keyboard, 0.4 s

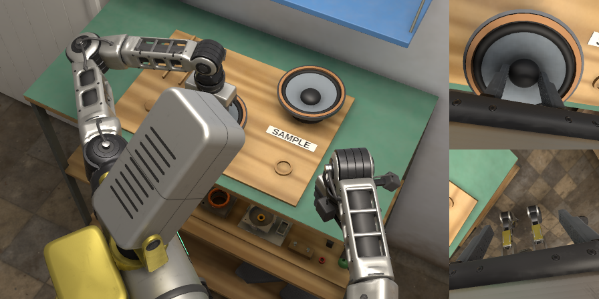R 184 1072 550, 0 100 0, 43 0 -90, 110. L -59 1203 916, 1 100 0, 87 0 -50, 49. Base. Camera 1279, -2 83 56, 100 3 0

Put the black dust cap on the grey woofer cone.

L> r2 e1 z15
